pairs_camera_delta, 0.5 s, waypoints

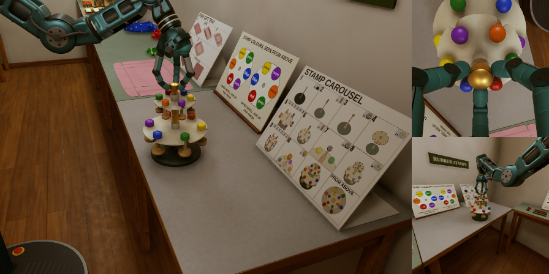R -90 -152 990, -3 87 50, -83 -30 47, 28, tips 0 -23 151, 20 11 151, -18 10 151. Base. Camera 1451, 2 -87 -49

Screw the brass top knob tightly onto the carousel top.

position x=+0 y=+0 z=+0 rotation rx=+0.3 ry=-10.2 rz=-6.1 grip=-18 thumb thumb_x=+0 thumb_y=+9 thumb_z=-4 index index_x=-12 index_y=-7 index_z=-6 middle middle_x=+12 middle_y=-7 middle_z=-6 | base forward=+0 left=+0 turn_left=+0.0
